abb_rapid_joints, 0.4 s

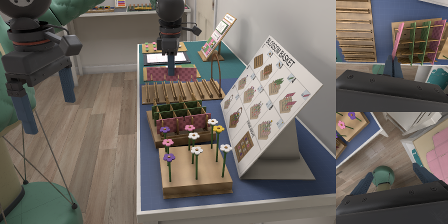R joints -21 131 29 114 125 -77 38, 645 -362 266, 0 0 -100, 0 -100 0, 110. L joints 122 37 -117 105 113 -78 69, 746 130 166, 0 0 -100, 16 -99 0, 2. Torso joints 488. Camera 985 -756 516, -24 84 -48, 96 26 -3
T_ROB_R: MoveAbsJ [-20.8,130.5,29.3,114.4,125.5,-77.2,38.2], vmax, fine, tool0;
T_ROB_R: g_MoveTo 110.0;
T_ROB_L: MoveAbsJ [122.4,36.7,-116.7,105.2,113.2,-78.2,69.1], vmax, fine, tool0;
T_ROB_L: g_MoveTo 2.1;
Set_torso [487.6];

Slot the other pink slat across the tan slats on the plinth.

T_ROB_R: MoveAbsJ [-20.7,130.6,29.3,114.4,125.5,-77.3,38.2], vmax, fine, tool0;
T_ROB_L: MoveAbsJ [122.6,32.4,-118.6,102.6,114.8,-75.8,84.8], vmax, fine, tool0;
T_ROB_L: g_MoveTo 0.1;
